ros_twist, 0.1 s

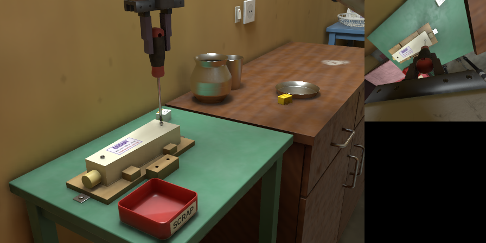R 744 152 1013, -1 0 -100, -31 -95 0, 31. Base. Camera 243 770 1179, 54 -75 -39, -82 -57 -3

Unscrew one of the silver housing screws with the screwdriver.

twist: {linear: {x: 0.010, y: 0.008, z: -0.001}, angular: {x: 0.00, y: 0.00, z: -2.17}}
gripper: {position: 0.021}
cmd_vel: {linear: {x: 0.000, y: 0.000}, angular: {z: 0.00}}
